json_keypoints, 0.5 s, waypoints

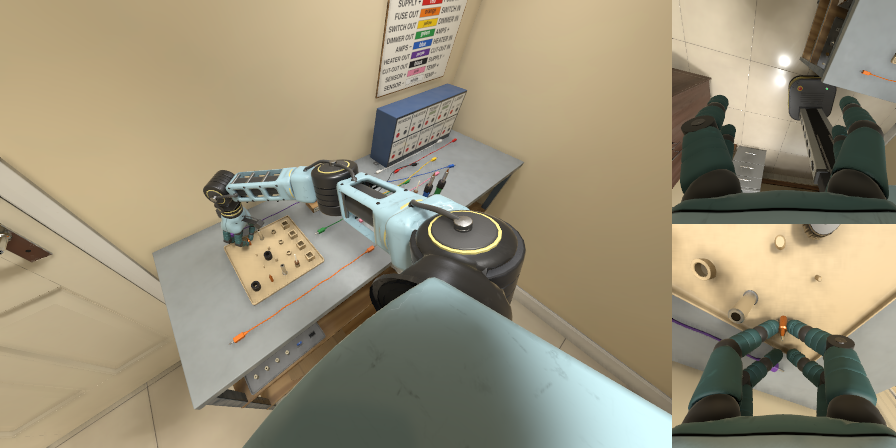R 608 -215 31, 9 4 -100, -37 93 0, 6, tips 19 -12 131, 19 10 131, -19 11 130, -19 -9 131. L 391 270 327, 0 0 -100, 0 -100 0, 112, tips 19 66 131, 19 -66 131, -19 -66 131, -19 66 131. Base. Head -52 50. Camera 102 -60 618, 40 -51 -76, -78 -62 0
{"right": {"points": [598.1, -219.5, 150.0, 613.3, -227.3, 30.5, 603.7, -203.1, 30.6], "thumb": [18.6, -12.0, 131.1], "index": [18.6, 10.2, 130.8], "middle": [-18.6, 10.6, 130.1], "ring": [-18.6, -9.2, 130.5]}, "left": {"points": [391.0, 270.1, 447.2, 390.8, 204.1, 327.3, 390.7, 335.8, 327.1], "thumb": [18.6, 66.1, 131.0], "index": [18.6, -66.1, 131.0], "middle": [-18.6, -66.1, 131.0], "ring": [-18.6, 66.1, 131.0]}, "base": [0.0, 0.0, 0.000], "head": [-0.901, 0.864]}

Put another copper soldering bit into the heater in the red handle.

{"right": {"points": [591.5, -227.9, 189.6, 605.6, -232.9, 70.1, 598.2, -214.3, 70.1], "thumb": [18.6, -2.9, 127.2], "index": [18.6, -1.9, 124.8], "middle": [-18.6, -0.4, 125.1], "ring": [-18.6, 3.0, 124.9]}, "left": {"points": [391.0, 269.9, 447.3, 390.7, 204.0, 327.3, 390.6, 335.7, 327.2]}, "base": [0.0, -0.1, 0.000], "head": [-0.899, 0.865]}
